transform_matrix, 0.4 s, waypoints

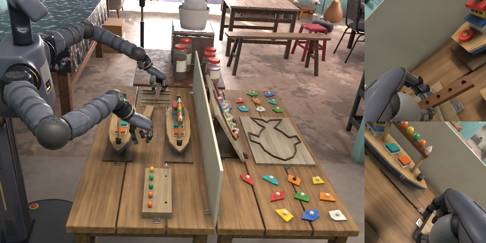R 498 -207 130, 0 0 -100, 98 18 1, 16, tips 15 25 124, 15 69 125, 6 43 74, -10 40 66, -21 39 59. L 595 357 87, 0 0 -100, -100 8 0, 15, tips 14 -31 124, 24 -60 126, 6 -61 125, -10 -40 59, -22 -40 53. Camera 467 -1463 914, 13 87 -48, 99 -11 6
right matrix: -0.182 0.983 0.005 0.498 0.983 0.182 0.003 -0.207 0.002 0.005 -1.000 0.130; gripper: 0.016; thumb: 0.015 0.025 0.124; index: 0.015 0.069 0.125; middle: 0.006 0.043 0.074; ring: -0.010 0.040 0.066; little: -0.021 0.039 0.059
left matrix: -0.076 -0.997 0.001 0.595 -0.997 0.076 0.004 0.357 -0.004 -0.001 -1.000 0.087; gripper: 0.015; thumb: 0.014 -0.031 0.124; index: 0.024 -0.060 0.126; middle: 0.006 -0.061 0.125; ring: -0.010 -0.040 0.059; little: -0.022 -0.040 0.053

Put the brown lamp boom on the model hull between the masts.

right matrix: -0.182 0.983 0.004 0.523 0.983 0.182 0.002 -0.300 0.001 0.005 -1.000 0.106; ring: -0.010 0.041 0.066
left matrix: -0.077 -0.997 -0.003 0.551 -0.997 0.077 0.000 0.272 0.000 0.003 -1.000 0.117; gripper: 0.000; thumb: 0.018 -0.053 0.117; index: 0.022 -0.048 0.122; middle: 0.006 -0.052 0.121; ring: -0.010 -0.041 0.057; little: -0.022 -0.042 0.051
